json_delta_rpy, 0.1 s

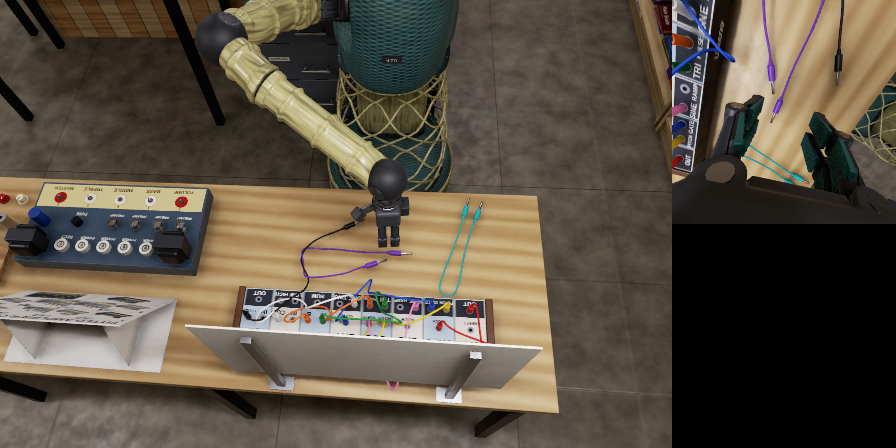R 777 12 974, -1 2 -100, -100 -10 0, 61. Base. Camera 1381 21 2160, -46 -10 -88, -9 99 -7

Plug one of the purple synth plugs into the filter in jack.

{"arm": {"position": {"x": -0.2, "y": 6.0, "z": -17.6}, "rotation": {"roll": 0.2, "pitch": -0.2, "yaw": -2.2}}}
